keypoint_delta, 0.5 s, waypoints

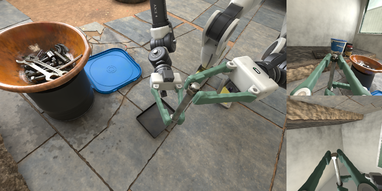R 117 368 168, 8 -4 -100, 100 2 8, 21. L 127 227 170, -95 -3 -31, -31 2 95, 23. Camera 747, 7 83 55, 100 -8 0

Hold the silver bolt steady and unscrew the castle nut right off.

R500500501520500502479500498 L500499499507500478493500521
